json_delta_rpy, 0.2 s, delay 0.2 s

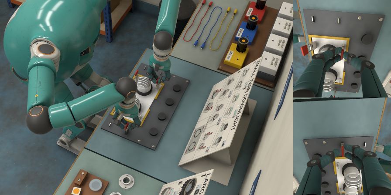R 480 -281 55, -2 -1 -100, -100 -1 2, 12, tips 0 -15 145, 12 14 147, -12 14 146. L 496 -32 64, -5 1 -100, 100 3 -5, 0, tips 0 9 144, 12 -7 146, -12 -8 146. Base. Camera 878 -997 1347, -24 54 -81, 90 43 2

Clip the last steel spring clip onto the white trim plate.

{"right": {"grip": 0.00, "thumb": {"thumb_x": 0.0, "thumb_y": 2.1, "thumb_z": 0.0}, "index": {"index_x": 0.0, "index_y": -4.1, "index_z": 0.1}, "middle": {"middle_x": 0.0, "middle_y": -3.9, "middle_z": 0.1}}, "left": {"grip": 0.05, "thumb": {"thumb_x": 0.0, "thumb_y": 3.4, "thumb_z": -0.4}, "index": {"index_x": 0.0, "index_y": -3.0, "index_z": -0.5}, "middle": {"middle_x": 0.0, "middle_y": -3.0, "middle_z": -0.5}}}
